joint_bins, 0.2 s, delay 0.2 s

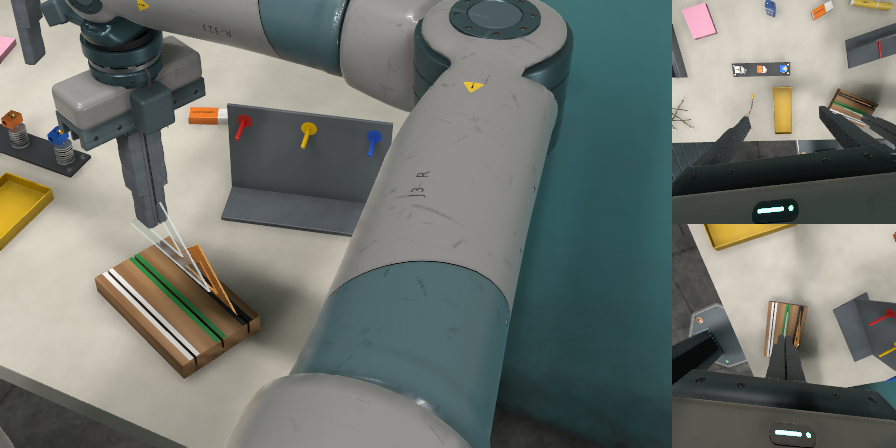R joints 90 5 -94 86 -89 88 21, 579 77 132, -3 -4 -100, 87 -49 0, 1. L joints 95 45 -85 90 -87 98 -134, 657 302 238, 0 0 -100, 0 -100 0, 128. Torso joints 706. Camera -37 -295 789, 69 20 -69, 31 -95 3

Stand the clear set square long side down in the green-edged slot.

124 127 125 126 124 124 127 0 128 128 128 128 128 128 128 255 128
